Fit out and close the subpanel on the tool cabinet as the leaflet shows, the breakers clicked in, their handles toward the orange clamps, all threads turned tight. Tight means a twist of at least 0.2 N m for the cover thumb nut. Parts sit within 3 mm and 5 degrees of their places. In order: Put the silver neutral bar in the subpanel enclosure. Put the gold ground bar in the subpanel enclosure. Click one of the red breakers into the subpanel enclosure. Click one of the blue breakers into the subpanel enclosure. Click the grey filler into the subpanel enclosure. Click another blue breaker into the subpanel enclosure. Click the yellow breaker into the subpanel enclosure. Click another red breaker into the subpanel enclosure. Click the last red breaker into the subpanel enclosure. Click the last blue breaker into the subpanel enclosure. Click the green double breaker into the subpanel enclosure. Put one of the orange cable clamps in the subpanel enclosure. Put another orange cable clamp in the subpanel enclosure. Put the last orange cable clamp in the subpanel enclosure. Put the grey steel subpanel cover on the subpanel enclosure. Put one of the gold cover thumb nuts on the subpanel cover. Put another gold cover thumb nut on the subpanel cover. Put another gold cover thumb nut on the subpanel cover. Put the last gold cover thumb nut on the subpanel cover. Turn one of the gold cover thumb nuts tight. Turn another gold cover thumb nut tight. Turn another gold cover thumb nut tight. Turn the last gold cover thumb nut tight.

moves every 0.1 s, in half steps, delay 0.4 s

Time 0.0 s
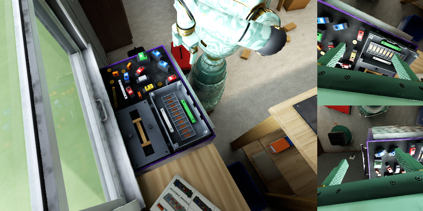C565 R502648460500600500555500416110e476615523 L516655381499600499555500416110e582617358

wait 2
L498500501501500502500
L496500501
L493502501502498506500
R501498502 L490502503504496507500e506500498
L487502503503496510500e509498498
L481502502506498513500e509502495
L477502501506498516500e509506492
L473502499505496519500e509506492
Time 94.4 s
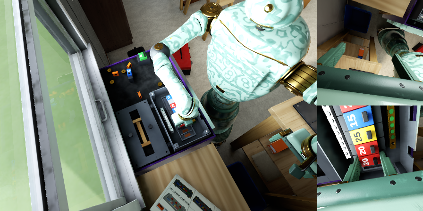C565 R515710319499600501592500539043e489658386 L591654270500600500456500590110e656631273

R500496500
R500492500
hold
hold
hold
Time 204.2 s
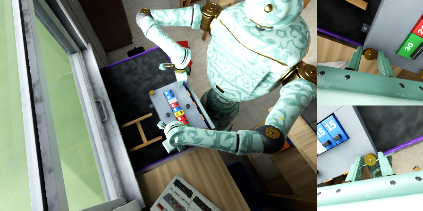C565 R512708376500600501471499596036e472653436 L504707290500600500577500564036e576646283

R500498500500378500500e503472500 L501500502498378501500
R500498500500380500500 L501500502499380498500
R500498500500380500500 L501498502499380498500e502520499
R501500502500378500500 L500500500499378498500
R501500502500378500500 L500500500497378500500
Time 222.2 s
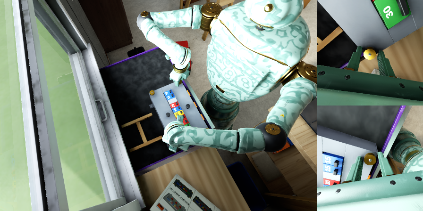C565 R512708376500600500558500581036e472657436 L504707290500600500590500457036e576643284

R486444493500446500500 L516438507499446498500e516476494
R475474489500414500507 L527468511499412498507e523488484
R469494487500398500500 L531494513499396498500
R469500487500394500500 L531502513499392498500
R469500487498394501500 L530502514499392498500
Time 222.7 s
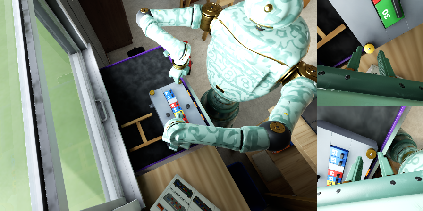C565 R512700376500600500553500585036e472653436 L505699290500600500593500463036e577639284

R469500487498394501500 L531500516498392501500
R469500487498394501500 L533502514497390500500
R469500487498394501500 L533502514499390498500
R469502487498394501500 L530504514500392500500
R469502487500394500500 L530502514500392500500
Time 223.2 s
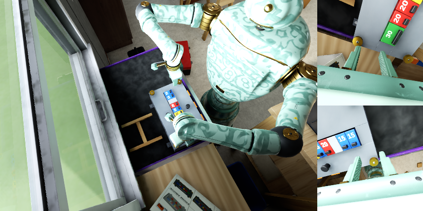C565 R503697372500600500458500591043e473646437 L513696294500600500581500559043e583638280

R469500487500394500500 L533502514499392498500
R467500486498394501500 L533502514499392498500e517522486
R469500487498394501500 L533502514499390498500e517528486
R469502487498394501500 L530502514500392500500e520524486
R469500487498394501500 L530502514500392500500e517522489
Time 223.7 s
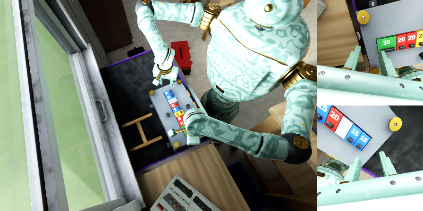C565 R495698369501600501401501516043e473642438 L521697298500600500493500600043e589641275

R469500487498392501500 L533504514499392498500
R469500487501394502500 L533504514499392498500
R469500487500396503500 L530502514499392498500
R471502487498398501500 L530502514499392498500
R473502489500404500500 L531502516499392498500
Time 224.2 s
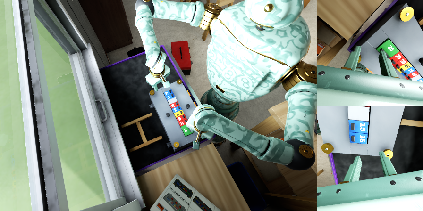C565 R487698365500600500425500433043e474638436 L529697301499600500417499556043e595647271

R475500489500418500500 L530502514500396500500
R481500492500434500500 L529502513500402500500
R489500496498462501500 L525502511500416497500
L520502509500432497500
L512500505500460500500
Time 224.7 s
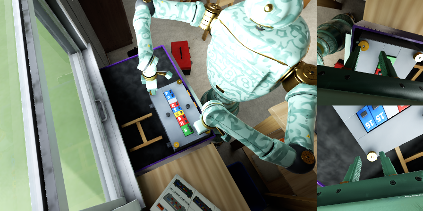C565 R478699361500600500518500402043e475636433 L538698305500600500413499451043e599654269

R501498502501500502500 L504500502
hold
hold
R500508500500490500500 L495512497499500498500
R501518502500478500500 L491524492500496500500
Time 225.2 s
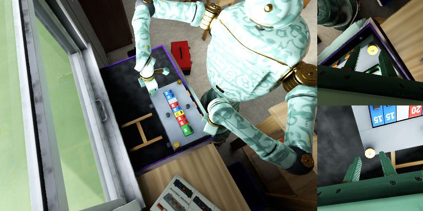C565 R476699361500600500541499409043e475635432 L542699307499600500454500411043e601660268

R501522502500474500500 L495532494
R500522500500476500500 L500532497500500500460
R502526499500484500500 L501520502500500500460
R501530502 L500506500500500500460
R501520502 L501500502500500500490
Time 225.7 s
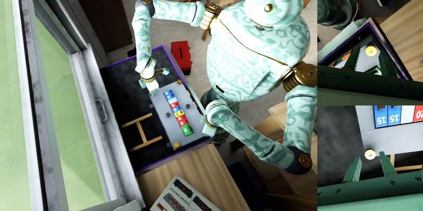C565 R476702361500600500550500413043e475636432 L541703306500600500456500410043e601661268

L501500502500500500490
L501500502500500500490
R501500502500500500460
R501500502500500500460
R501500502500500500472
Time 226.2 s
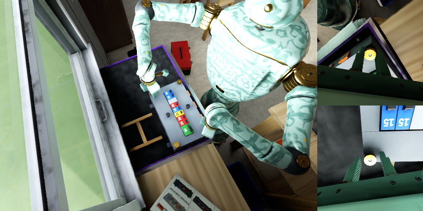C565 R476708361500600500558500418043e474639431 L541706306500600500456500410024e602664268

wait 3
L500502500
R500502500500508500500 L500504500500508500500
R500502500500550500500 L500504500500550500500
R500502500500594500500 L500504500500596500500
R501502502499616498500 L501504502501618502500
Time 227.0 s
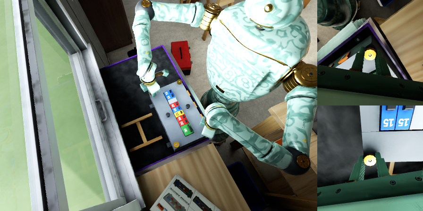C565 R476708361500600500558500418025e474639431 L541706306500600500456500410024e601664268

R501502502499622498500 L501504502503622500500
R500502500500622500500 L501504502502622499500
R500502500500622500500 L501504502503622500500
R500502500500624500500 L501504502503622500500
R500502500500624500500 L501504502502622499500
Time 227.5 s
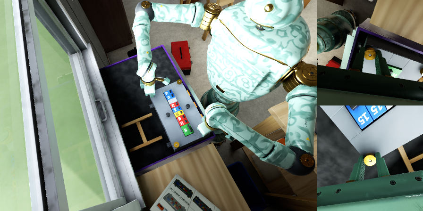C565 R476708361500600500493500400025e474641432 L541706306500600500409499458024e602659268

R500502500499622498500 L503504500502624499500
R500502500499622498500 L503504500503622500500
R500502500500624500500 L503504500503622500500
R500502500500624500500e498512501 L503504500503624500500
R500502500500622500500 L503504500502624499500
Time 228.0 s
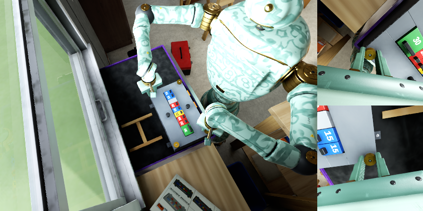C565 R476708361500600500407500463025e473644432 L541706306500600500423500564024e602652268

R500502500500622500500 L503502500502622499500
R500502500500622500500 L504502499502622499500
R500502500502624499500 L504502499502622499500
R500502500502624499500 L504502499502622499500
R500502500500622500500 L503502497503622497500
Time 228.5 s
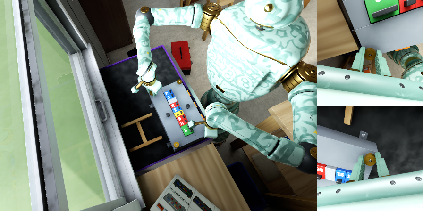C565 R476708361500600500426500567025e472648433 L541706306500600500524501597024e602646268

R500502500500622500500 L503502497503622497500
R501502502500622500500 L503502497502622499500
R501502502502622499500 L503502497502622499500
R501500502502624499500 L503502497502624499500
R501500502502622499500 L503502497502622499500
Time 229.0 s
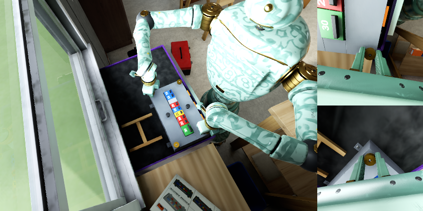C565 R476708361500600500529500596025e472654433 L541706306499600500598501520024e602640269

R501500502502614499500 L503502497502614499500
R501500502502572499500 L502502499502572499500
R501500502500528500500 L502502499500528500500
hold
hold
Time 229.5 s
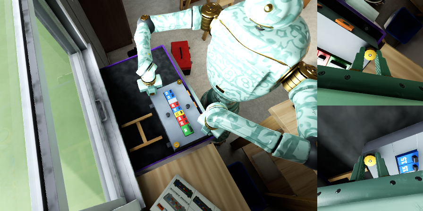C565 R476708361500600500597500526024e472660432 L541706306500600500569500428024e602636270

R501500502500500500512 L502502499500500500512
hold
R500500500
hold
R500500500500490500500 L500498500500492500500
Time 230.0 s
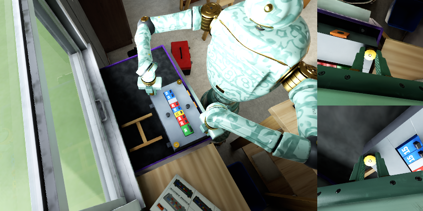C565 R476708361499600500600501494024e472662432 L541706306500600500543500410026e602635271

R500500500500450500500 L500500500500450500500
R500498500500406500500 L501500502500406500500
R503498500500382500500 L501500502497384500500
R503498500500378500500 L501498502497378500500
R501498502500378500500 L500498500497378500500
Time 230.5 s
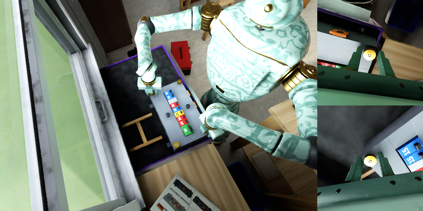C565 R476708361500600500600500501036e472662432 L541707306500600500549500413036e602635271

R498498501500380500500 L502500499500380500500
R500500500500380500500 L500500500498380501500
R500500500498378501500 L501500502497378500500
R501498502498378501500 L501500502499378498500
R501498502500380500500 L501498502498380501500
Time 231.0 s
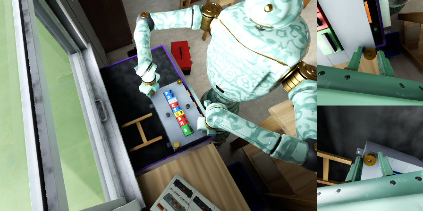C565 R476708361500600500547500588036e472656433 L541707306500600500600500501036e602639270

R502498499500380500500 L500500500498380501500
R502500499500380500500 L500500500497380500500
R500498500500378500500 L500500500499378498500
R498498501500378500500 L501498502499378498500
R500498500498378501500 L501500502497378500500
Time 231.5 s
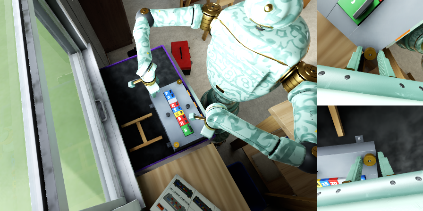C565 R476708361500600500450500587036e472650433 L541707306500600500552500585036e602644268

R501500502498380501500 L501500502497380500500
R501500502500380500500 L501500502498380501500
R501498502500380500500 L500498500498378501500
R500498500500378500500 L500500500499378498500
R500498500500378500500 L501500502499380498500
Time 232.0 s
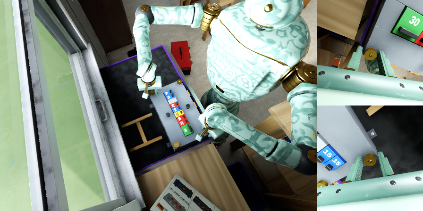C565 R476708360500600500402500481036e473645432 L541707306500600500437500577036e602650268

R500500500500380500500 L501500502499380498500
R501498502500380500500 L501500502499380498500
R501498502501378502500 L500500500497378500500
R502500499500386500464 L500500500497386500464
R500500500500428500500 L501500502500428500500
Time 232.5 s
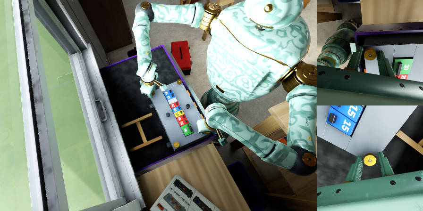C565 R476708361500600500464500407036e473642432 L541707306500600500401500488036e602657268

hold
hold
R500498500500508500500 L500500500500510500500
R500498500500550500500 L500500500500550500500
R500498500500596500500 L500500500500594500500
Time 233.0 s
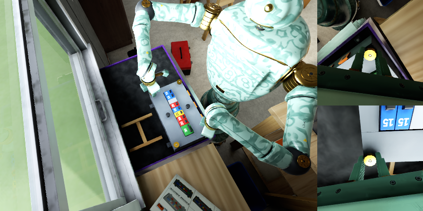C565 R476708361500600500558500418026e474639431 L541707306500600500456500410025e602663268

R500498500500618500500 L501500502500616500500
R500498500500620500500 L501500502503622500500
R500498500500620500500 L501500502503622500500
R500498500500622500500 L501500502501622502500
R500498500500622500500 L503500500500620500500
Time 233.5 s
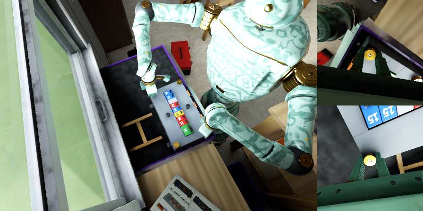C565 R476708361500600500515500401026e474640432 L541707306500600500421500439024e602661268

R500498500500622500500 L503498500502622499500
R500498500500622500500 L503498500503622500500
R500498500500620500500 L503498500503620500500
R500498500500620500500 L503498500501620502500
R500498500499622498500 L503498500503620500500
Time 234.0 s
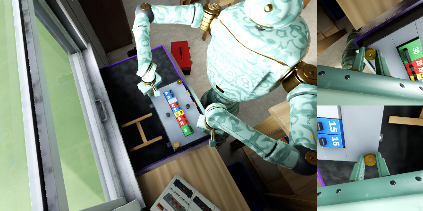C565 R476708361500600500417500444026e473644432 L541707306500600500411500545024e602653268

R500498500500622500500 L503498500503622500500
R500498500500622500500e498512501 L503498500503622500500
R500498500500622500500 L503498500503622500500
R500498500500620500500 L503498500502620499500
R500498500500620500500 L503498500502620499500
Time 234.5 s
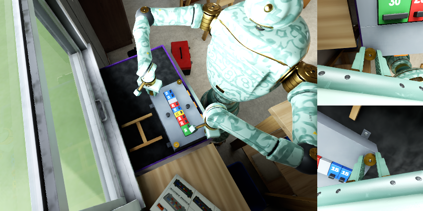C565 R476708361500600500413500550026e472648432 L541707306500600500502500600024e602647268

R500498500500622500500 L503498497502620499500
R500498500500622500500 L503498497502622499500
R500498500500622500500 L503498497502622499500
R501498502500622500500 L503498497502622499500
R501498502500620500500 L502498499502620499500
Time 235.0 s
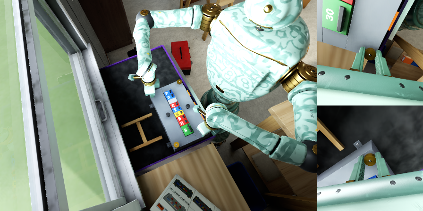C565 R476708361500600500507500600026e472652433 L541707306500600500591501541024e602642269

R501498502502620499500 L502498499502620499500
R501498502502614499500 L502498499501612502500
R501498502500572500500 L502498499500572500500
R501498502500526500500 L502498499500528500500
hold
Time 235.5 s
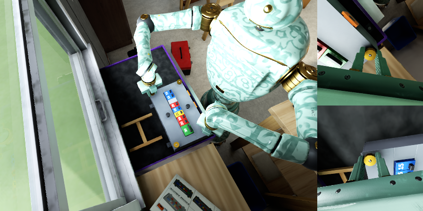C565 R476708360500600500593500537026e472658432 L541707306500600500577500436024e602637270

hold
R501498502500500500510 L502498499500498500512
hold
hold
hold
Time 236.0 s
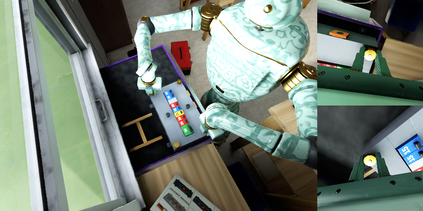C565 R476708360500600500600500494026e472661432 L541707306500600500542500409024e602635271

R501500502500490500500 L501498502500492500500
R500500500500450500500 L501498502500450500500
R500500500500406500500 L501500502499406498500
R501498502500384500500 L500500500497384500500
R501498502500378500500 L500498500497378500500
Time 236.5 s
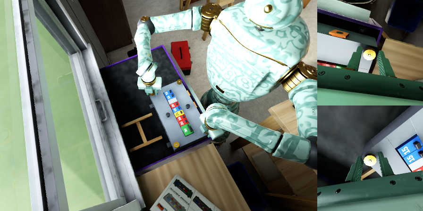C565 R476708361500600500600500494036e472661432 L541707306500600500543500410036e602635271

R502498499500378500500 L501498502498378501500
R502498499500378500500 L502500499498378501500
R500498500500378500500 L500500500500378500500
R501498502498378501500 L501500502499378498500
R500498500498380501500 L501500502497380500500
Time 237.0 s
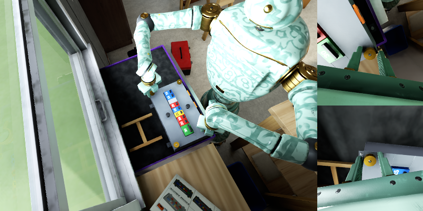C565 R476708361500600500574500568036e472657433 L541707306500600500595500468036e602638270

R501500502500380500500 L500498500497380500500
R501498502500380500500 L500498500498380501500
R500498500500378500500 L500500500498378501500
R500498500500378500500 L501500502499378498500
R500498500500380500500 L501500502499380498500
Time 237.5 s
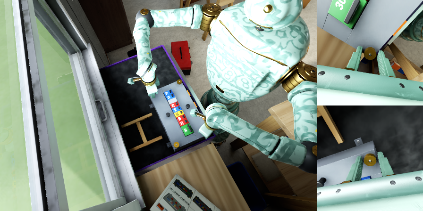C565 R476708361500600500460500592036e472651433 L541707306500600500561500579036e602643269

R500500500498380501500 L501500502497380500500
R501498502500378500500 L501498502497378500500
R501498502500378500500 L501498502499378498500
R500498500500380500500 L500500500500380500500
R500500500500380500500 L500500500497380500500
